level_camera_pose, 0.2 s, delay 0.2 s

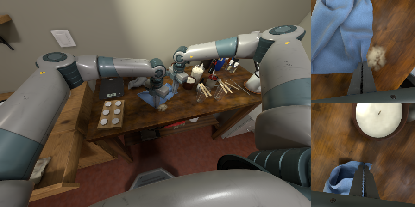R 135 516 540, 0 100 0, 55 0 -84, 4. L 4 516 413, -1 100 0, 81 0 -59, 2. Base. Head -14 50. Camera 677, 0 77 64, 100 0 0
R534629385500600500555500416004 L501629353499600500581500441002 B500500500 E500500

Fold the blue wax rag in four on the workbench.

R534625383498600499552500414006 L499625352502600500576499435000
